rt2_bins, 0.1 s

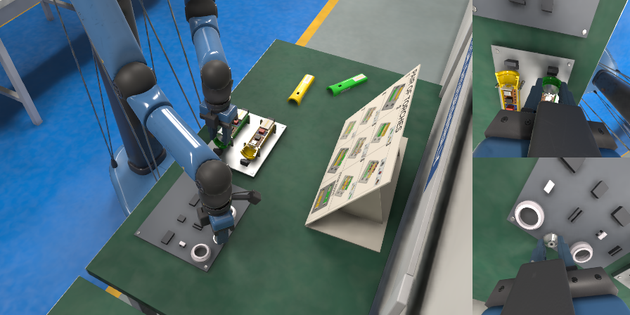R 588 -381 24, 1 0 -100, -81 58 0, 26. L 417 -136 58, 0 0 -100, -100 -9 0, 34. Base. Camera 943 -802 940, -38 54 -75, 83 56 -2

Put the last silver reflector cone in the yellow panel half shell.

0 128 128 128 128 128 128 184 128 128 126 128 128 128 178 128 128 128
